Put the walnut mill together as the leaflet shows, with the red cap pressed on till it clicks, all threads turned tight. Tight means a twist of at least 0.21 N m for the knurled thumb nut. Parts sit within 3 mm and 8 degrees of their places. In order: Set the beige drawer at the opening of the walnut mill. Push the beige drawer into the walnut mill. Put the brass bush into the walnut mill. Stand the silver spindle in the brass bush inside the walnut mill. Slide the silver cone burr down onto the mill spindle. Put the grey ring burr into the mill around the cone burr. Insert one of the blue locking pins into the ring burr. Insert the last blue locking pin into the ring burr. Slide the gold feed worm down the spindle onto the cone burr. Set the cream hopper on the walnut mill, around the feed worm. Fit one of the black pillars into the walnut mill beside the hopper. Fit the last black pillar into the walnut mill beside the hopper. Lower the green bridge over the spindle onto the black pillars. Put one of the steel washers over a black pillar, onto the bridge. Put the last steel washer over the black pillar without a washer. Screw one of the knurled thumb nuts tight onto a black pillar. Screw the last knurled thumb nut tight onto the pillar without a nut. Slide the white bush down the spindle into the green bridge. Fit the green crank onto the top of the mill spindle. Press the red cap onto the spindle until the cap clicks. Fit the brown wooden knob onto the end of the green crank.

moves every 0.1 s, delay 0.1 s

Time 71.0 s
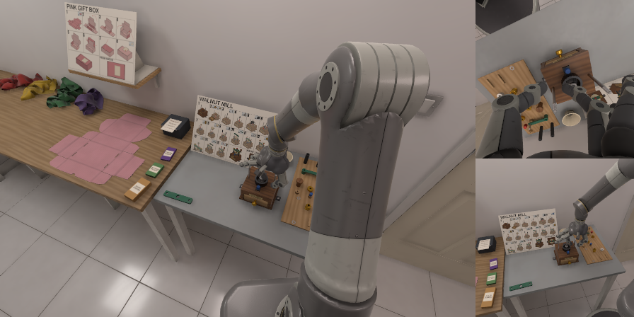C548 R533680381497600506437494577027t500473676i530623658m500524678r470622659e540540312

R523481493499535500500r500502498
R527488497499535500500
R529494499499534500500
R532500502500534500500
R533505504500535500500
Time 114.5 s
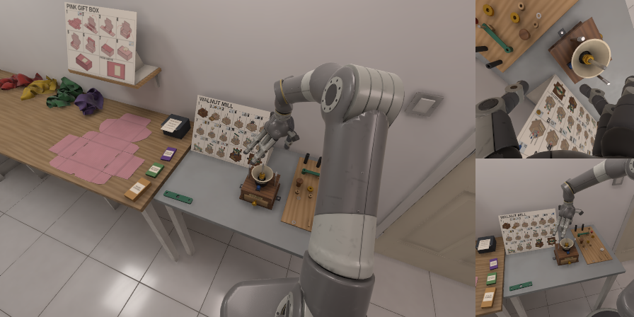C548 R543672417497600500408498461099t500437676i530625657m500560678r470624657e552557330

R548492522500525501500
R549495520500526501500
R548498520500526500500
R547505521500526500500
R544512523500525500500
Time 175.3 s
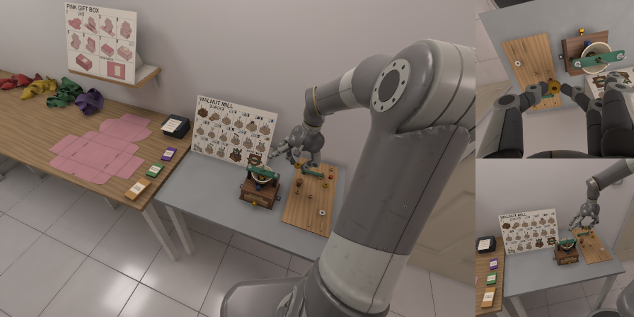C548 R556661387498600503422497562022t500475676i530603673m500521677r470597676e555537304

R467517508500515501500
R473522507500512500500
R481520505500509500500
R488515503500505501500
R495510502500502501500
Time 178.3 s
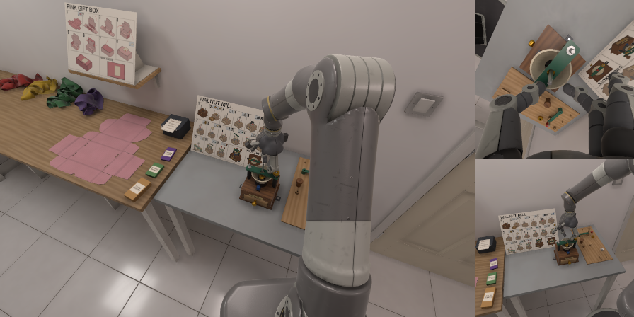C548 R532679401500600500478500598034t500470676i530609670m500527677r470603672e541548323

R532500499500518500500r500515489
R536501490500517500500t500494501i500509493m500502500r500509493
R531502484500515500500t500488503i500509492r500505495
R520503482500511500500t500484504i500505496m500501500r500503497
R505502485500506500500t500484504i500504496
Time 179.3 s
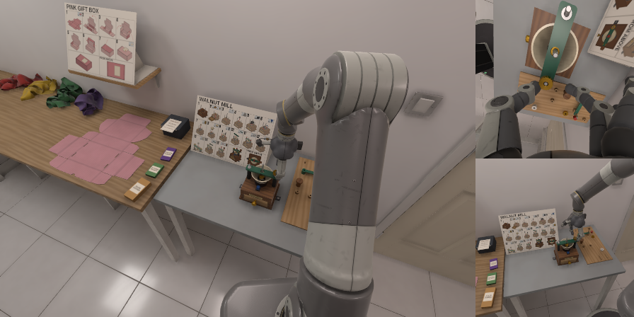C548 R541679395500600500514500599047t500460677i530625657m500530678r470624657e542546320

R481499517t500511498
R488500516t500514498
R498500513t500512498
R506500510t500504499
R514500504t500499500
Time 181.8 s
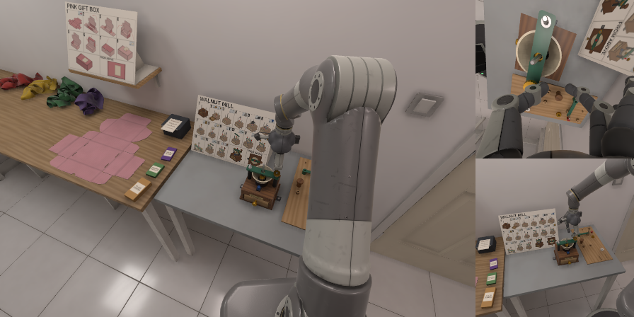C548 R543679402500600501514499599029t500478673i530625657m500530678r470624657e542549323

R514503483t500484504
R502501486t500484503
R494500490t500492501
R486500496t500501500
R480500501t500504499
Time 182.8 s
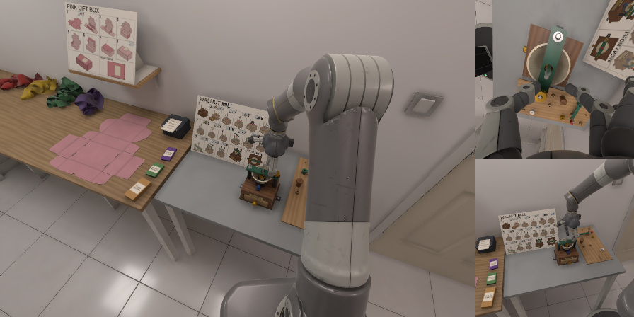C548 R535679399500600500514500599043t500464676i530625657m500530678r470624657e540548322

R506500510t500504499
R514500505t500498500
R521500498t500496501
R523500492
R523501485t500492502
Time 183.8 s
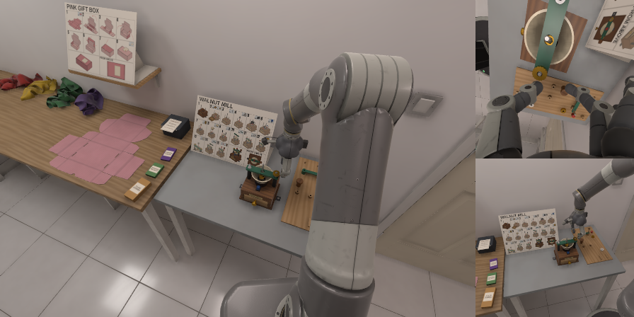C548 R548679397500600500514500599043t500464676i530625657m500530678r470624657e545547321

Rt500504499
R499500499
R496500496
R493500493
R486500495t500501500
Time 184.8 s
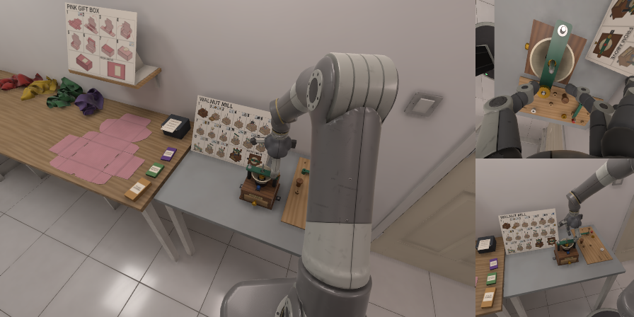C548 R537679398500600500514500599048t500459677i530625657m500530678r470624657e541547322

R498500513t500512498
R505500510t500505499
R514500505t500499500
R521500498t500497501
R523500492t500496501
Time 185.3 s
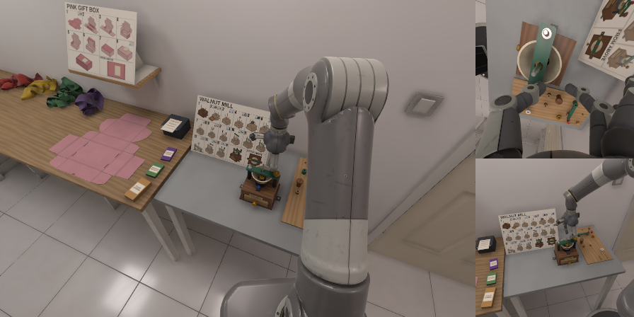C548 R538680403500600500514500599035t500472675i530625657m500530678r470624657e541550325

R523500485t500493502
R520501482t500488503
R514502483t500485504
R503501486t500485503
R494501490t500493501
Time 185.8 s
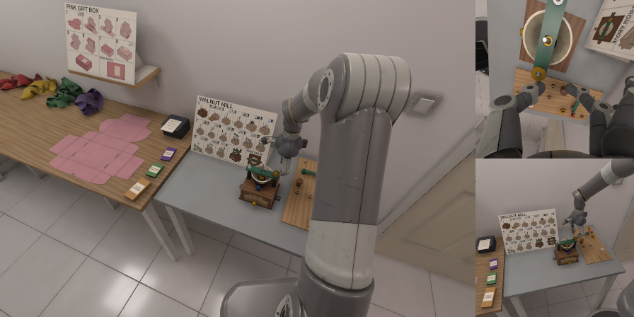C548 R548680397500600500514500599040t500467676i530625657m500530678r470624657e545547322

R485500496t500501500
R479500501t500504499
R478500508
R477500514t500507498
R480500517t500511498
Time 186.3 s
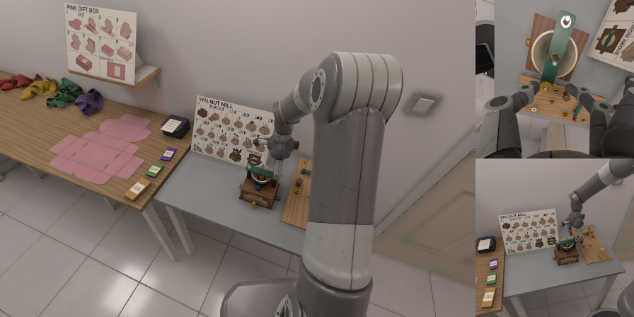C548 R539680397500600500514500599049t500458677i530625657m500530678r470624657e541546321

R486500517t500514498
R498500516t500512498
R507500515t500503500
R517499508t500498500
R523500499t500496501
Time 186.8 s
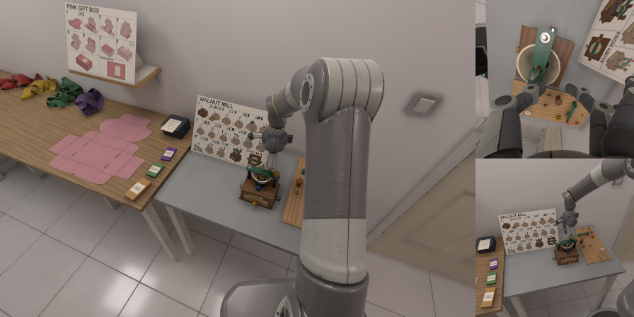C548 R537680404500600500514500599036t500471675i530625657m500530678r470624657e539550325

R523500491
R520501486500499500500t500496501
R517502483500497500500t500493502
R512501481499494500500t500491502
R502500483500488500500t500490502
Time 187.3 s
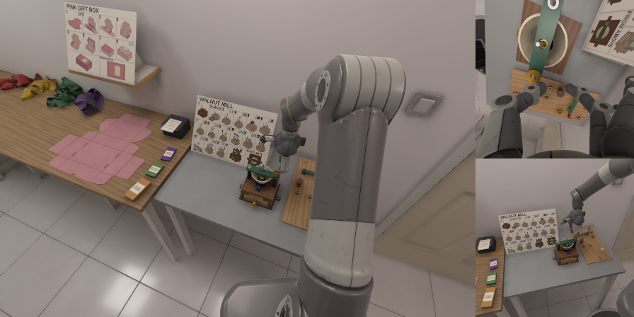C548 R547680399500600500511500599036t500471675i530625657m500530678r470624657e544548323

R491500486500484500500t500497500
R481500492500482500500t500501500
R476500496500482499500t500502500
R484502493502482500500
R495503489503483501500
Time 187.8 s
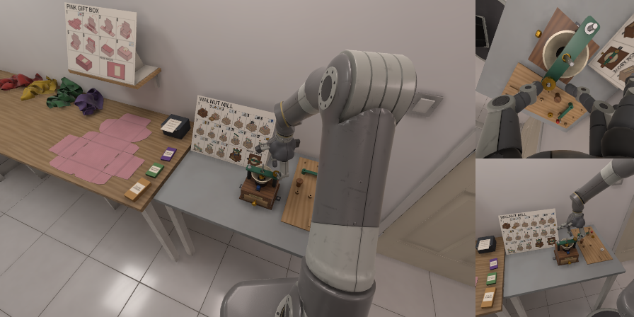C548 R540680393500600501479499598042t500465676i530625657m500530678r470624657e544545319

R501502492502490501500t500503499
hold
Rt500501500
R500500500500500500500
hold
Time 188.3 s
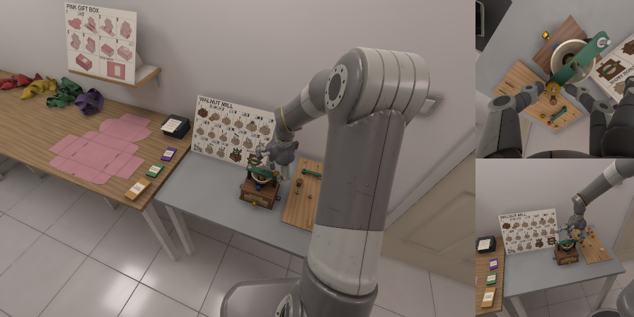C548 R540681391499600503467496594039t500468676i530625657m500530678r470624657e546544317

Rt500504500m500497500
Rt500512500m500489500
Rt500512500m500489500
Rt500510500m500489500
Rt500503498i500498502m500496498r500499501
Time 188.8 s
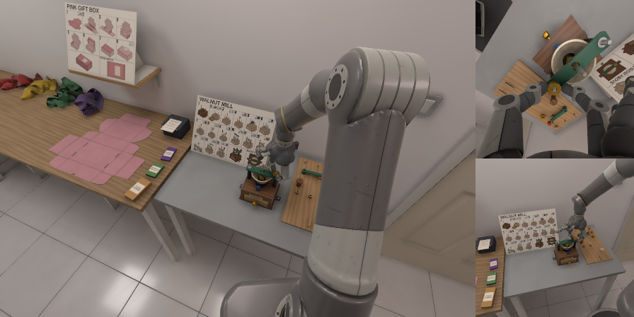C548 R540681391499600503467496594024t500475677i530625657m500523678r470624657e546544317

Rt500511494i500494505m500483492r500495505
Rt500519490i500493506m500471485r500493506
Rt500521491i500492506m500471486r500492506
R501499501500501500500t500523491i500492506m500470486r500492506
R501499501500508500500i500492506r500492506
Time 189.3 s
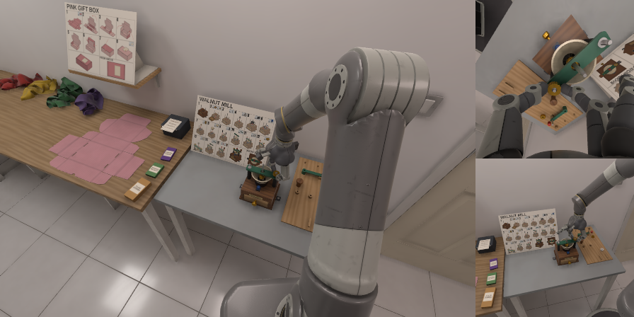C548 R540681391499600503467496594021t500476675i530617663m500520677r470616664e546544317

R501499501500516500500i500492505r500492505
R500499501501519500500i500492505r500492505
R500499501501519500500i500492505r500492505
R501499501500520500500i500492505m500470486r500492505
R501499501500520500500i500492505r500492505
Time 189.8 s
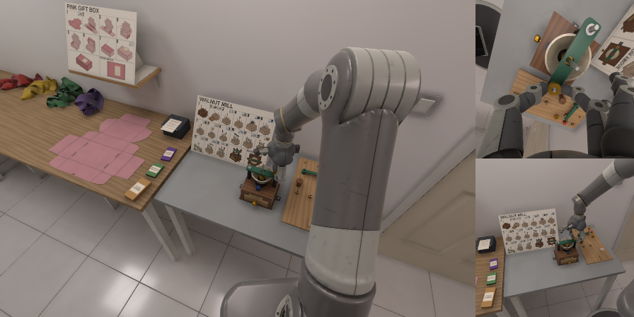C548 R540681391500600504496496600020t500476675i530605671m500520677r470605671e543543317

R500499501500519500500i500492504r500495503
R500499500500519500500
R500499500500520500500e496500500
R500499501500520500500i500498501
R500499501500519500500
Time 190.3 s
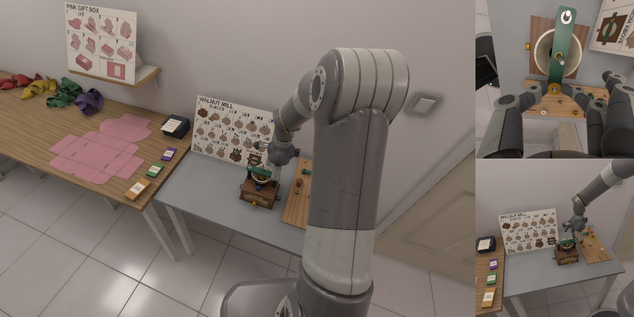C548 R540681391501600503533496594020t500477675i530596676m500520677r470599675e540543317

R500499501500519500500
R500499500500520500500
R500499500500520500500
R500499500500520500500
R500499500500520499500
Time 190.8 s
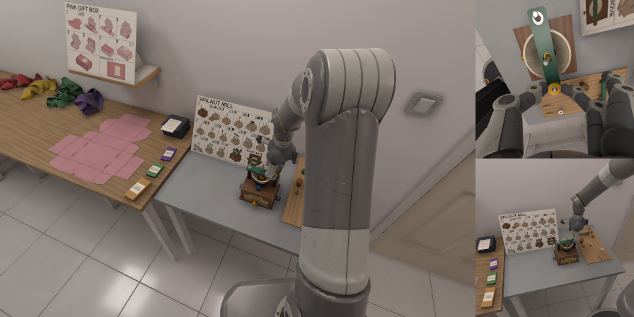C548 R540681391502600503564497577020t500476675i530595676m500520677r470599675e536544317

R500499500500520500500
R500499501500520500500
R500499500500519500500
R500499500500518500500
R500499500500512500500
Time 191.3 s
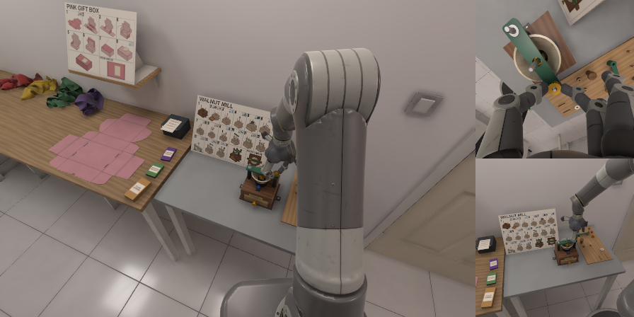C548 R540681391503600502587496549020t500476675i530595676m500520677r470599675e532544318

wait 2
Rt500517494m500476490
Rt500506498m500492497
Rt500499500m500501500
Rt500498500m500502500
Rt500497500m500503500
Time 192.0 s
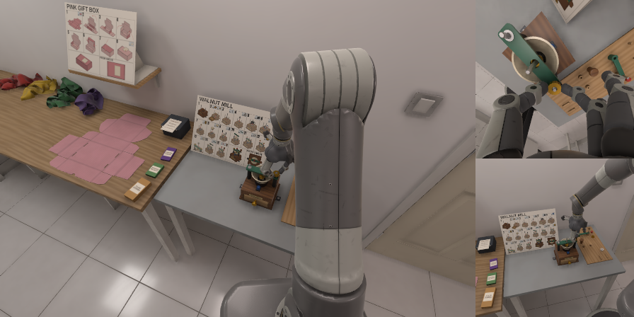C548 R540681391503600501590496543023t500475675i530595676m500522677r470599675e531544318

Rt500497500m500503500
Rt500497500
Ri500504498r500503498
Rt500498500i500516491m500502500r500514491
Ri500522487r500519487
Ri500519488m500502500r500519487
Rt500499500i500514489m500502501r500513490
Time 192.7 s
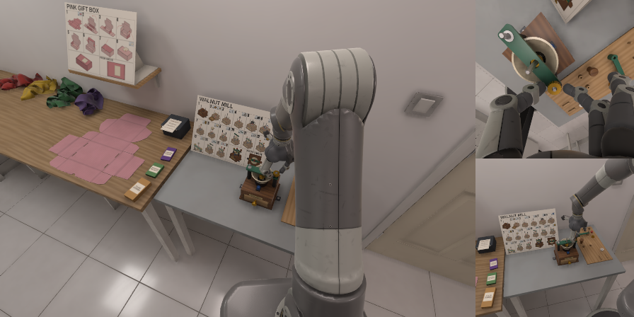C548 R540681391503600501590496543032t500471676i530608669m500527677r470610668e531544318

Ri500509493r500508494
Ri500506495r500504496
hold
R501498500t500497500i500501499m500502500
R503489498i500503497r500505496
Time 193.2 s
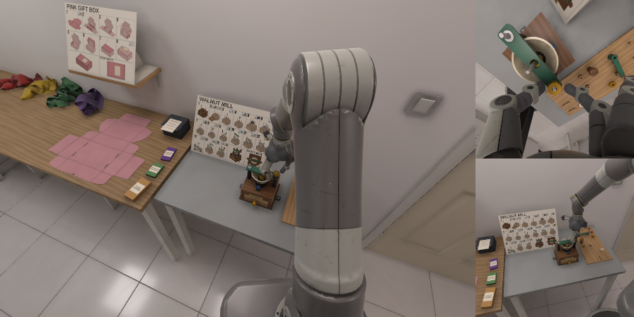C548 R540681391503600501590496543035t500470676i530623659m500529678r470622660e531544318

R508480497m500502500r500505496
R522482496500499500500
R535491496r500503497
R542506503500499500500
R544519508500498500500
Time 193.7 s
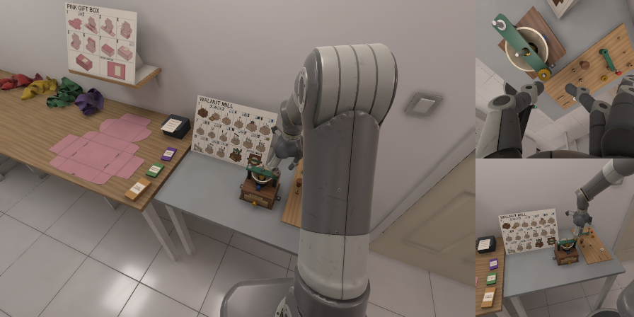C548 R549674389503600502590496544040t500467676i530622659m500531678r470624658e535541314

R545525511
R546525511500499500500
R546524511500499500500
R546524511501498499500
R546525511
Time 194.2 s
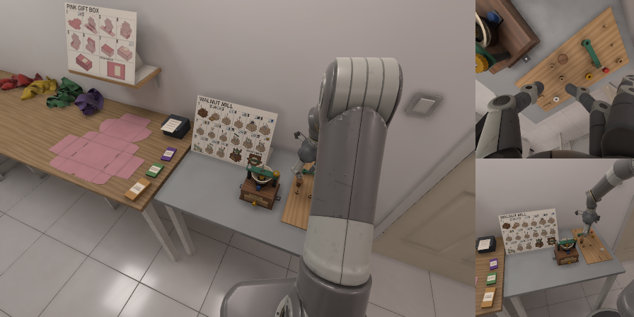C548 R574686394503600501589497546040t500467676i530622659m500531678r470625657e547551325

R545525510501499500500
R543528511501499500500
R539532511501499499500
R530534511501498499500
R521532509
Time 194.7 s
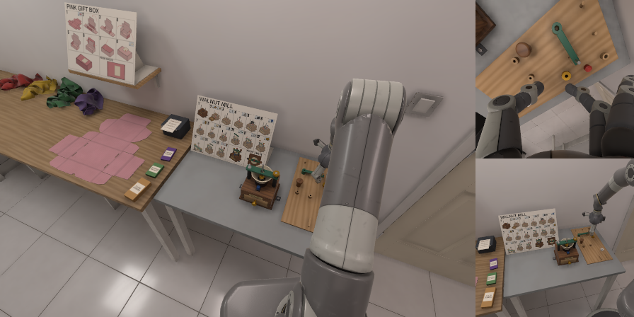C548 R598702400503600501587497548040t500467676i530622659m500531678r470625657e561566335

R512526506
R505518503
R501509501
hold
R500500500500500500500
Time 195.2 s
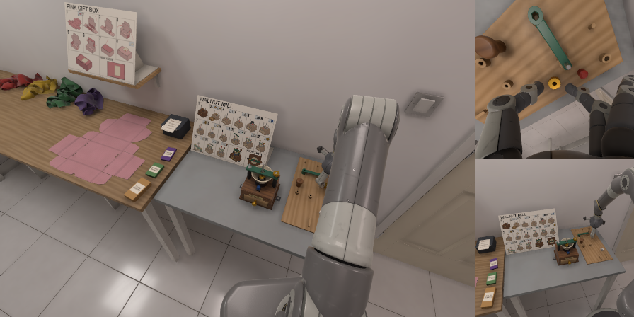C548 R605714403503600502587496550040t500467676i530622659m500531678r470625657e567576340

hold
hold
R500505500
R501510500
R501511500
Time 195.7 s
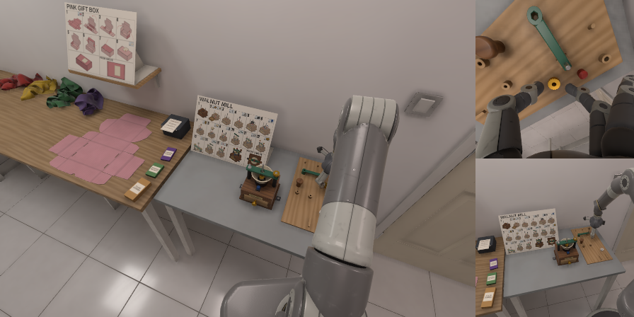C548 R605715403503600502587496550040t500467676i530622659m500531678r470625657e567577340

R500508500
hold
R500501500
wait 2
Rt500504500i500502498m500495500
Rt500511500m500488500
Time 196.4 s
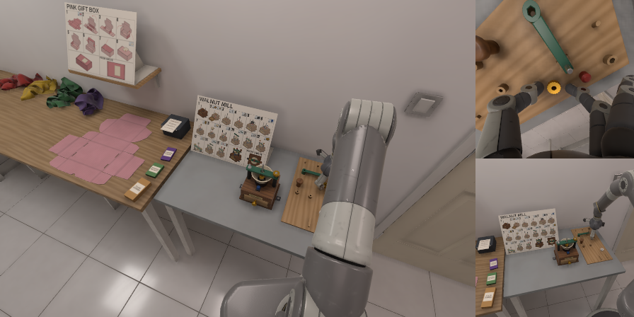C548 R605718403503600502587496550040t500467676i530622659m500531678r470625657e568579341

Rt500511500m500488500
Rt500511500m500494500
Rt500500501
Rt500502499i500502498m500493497r500498502
Rt500505498i500499501m500486495r500493506
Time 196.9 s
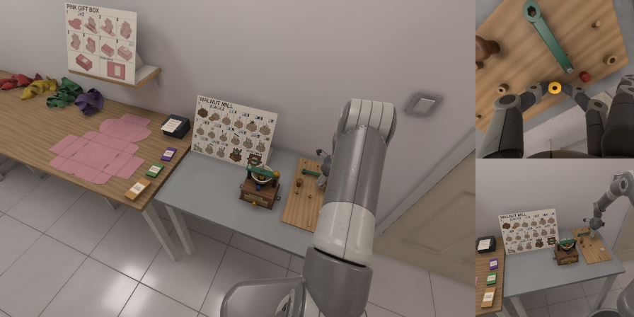C548 R605718403503600502587496550024t500476676i530621660m500523679r470625657e568579341

Rt500508496i500494504m500483493
R499499500i500492506r500492506
R494492501t500510497i500492506m500484495r500492506
R486483503500499500500i500492505m500485495r500492506
R473478505i500492505r500492505
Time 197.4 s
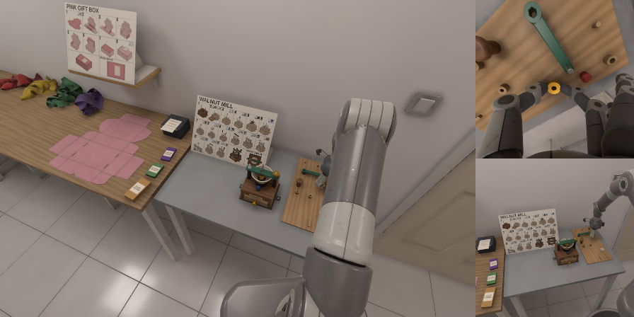C548 R604717403503600502587496550021t500475675i530614666m500520678r470616664e567578341

R462477506500498500500i500492505r500492505e479480495
R456475505i500492505r500492505e476478493
R455473503500498500500i500492504r500492505
R454472502i500495503r500492505
R454472501499498500500
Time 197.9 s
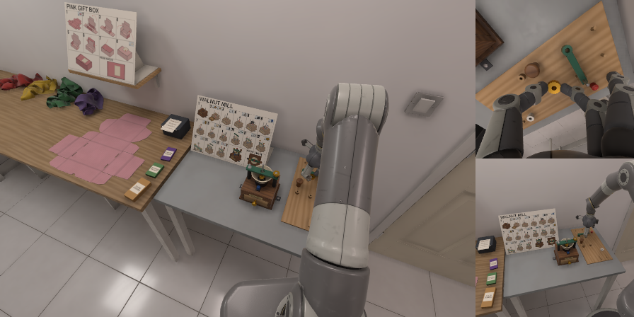C548 R584704406503600503585496552021t500475676i530601674m500520678r470604672e555567337

R455473501499498500500i500497501r500496502
R456473501499498500500i500499500
R455472502500498501500
R455472502500498501500i500497501r500499500
R455473501499498500500
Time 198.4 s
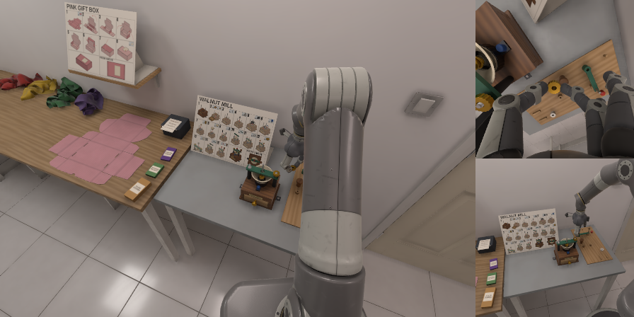C548 R559689407503600503583496555021t500475676i530598675m500520678r470597676e541556331

R455473501499498500500r500498500
R454472502
R455473501500498500500
R455477499
R455482495499498501500
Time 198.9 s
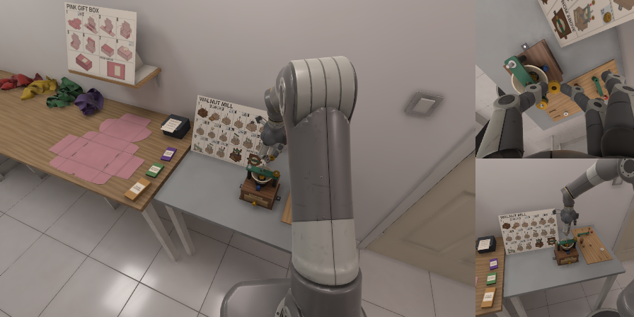C548 R534673408504600503581496558021t500475676i530595676m500520678r470595676e529549324

R461492490499498501500
R468503486500498500500
R478507488
R487507492
R495508497
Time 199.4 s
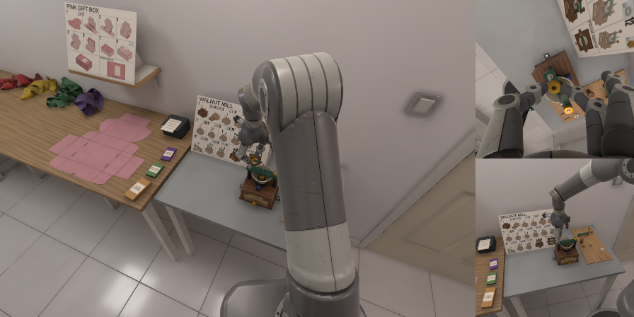C548 R515670403503600503579496561021t500475676i530594676m500520678r470595676e521546319

R500508499
R501505500
hold
hold
hold
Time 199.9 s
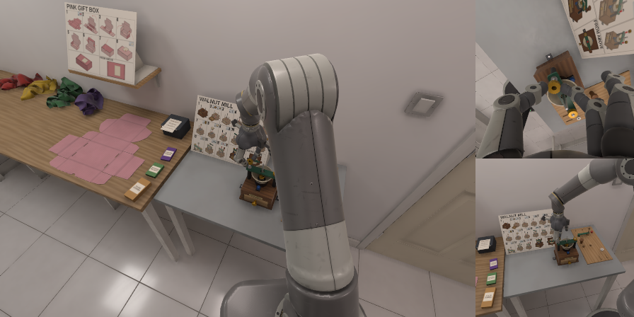C548 R513673402503600502580496560021t500475676i530594676m500520678r470595676e520547320

hold
R500502501499500501500
R500505501
R501506501
R500506500
R500508500
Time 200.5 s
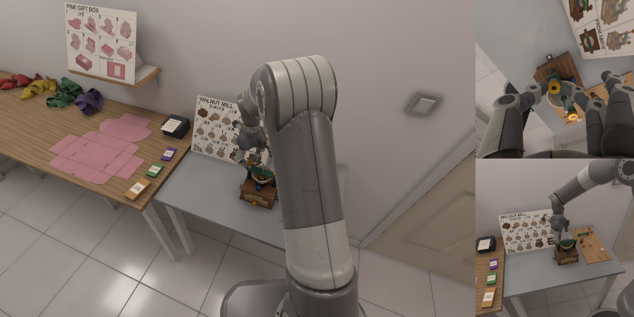C548 R514676402502600501580497561021t500475676i530594676m500520678r470595676e521548321

R500510500
R500506500
hold
hold
hold
